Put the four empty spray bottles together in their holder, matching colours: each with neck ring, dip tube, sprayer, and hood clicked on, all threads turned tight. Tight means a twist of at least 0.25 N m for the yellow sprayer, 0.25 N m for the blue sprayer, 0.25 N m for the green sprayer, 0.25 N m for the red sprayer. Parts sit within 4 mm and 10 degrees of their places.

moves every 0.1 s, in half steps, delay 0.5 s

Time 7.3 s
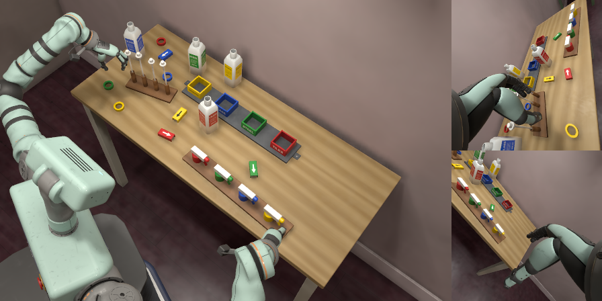C559 R522763340500600500556500583081t513490603i518589604m503590605e491757259 L402785508500600499401500487041t513487604i520433605m505432605e326772468

hold
hold
B504506500
B510516500
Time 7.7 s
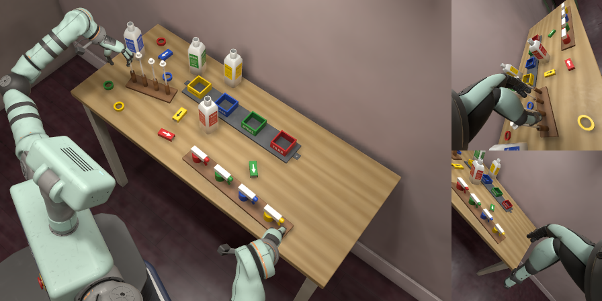C559 R522763340500600500556500583081t513490603i518589604m503590605e491757259 L403792518500600500400500498044t513489604i520432605m506432605e331770471

B517528500
L498508513499500501500 B522537500
B527545500
B530550500
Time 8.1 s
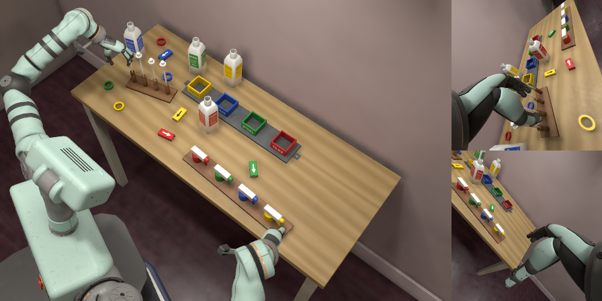C559 R522763340500600500556500583081t513490603i518589604m503590605e491757259 L403792519500600500400500498045t513489604i520431605m506431605e331770471

B532552500
B531551500
B529548500
B526543500
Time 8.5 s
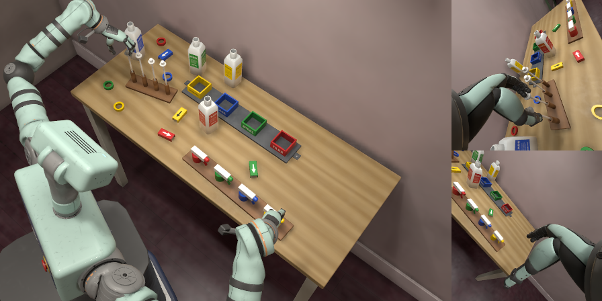C559 R522763355500600500556500583081t513490603i518589604m503590605e492757273 L403792534500600500400500498045t513489604i520431605m506431605e332770484

B521535500
B515524500
B508513500
hold
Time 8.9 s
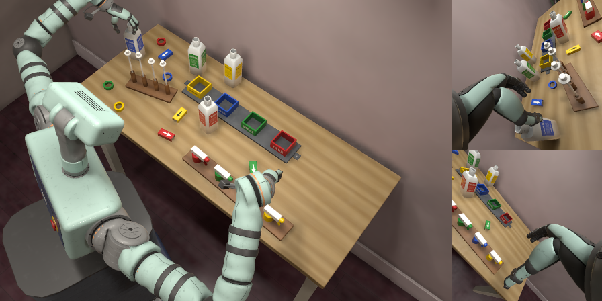C559 R522763382500600500556500583081t513490603i518589604m503590605e491757298 L403793561500600500400500498045t513489604i520431605m506431605e332770510

hold
hold
hold
hold
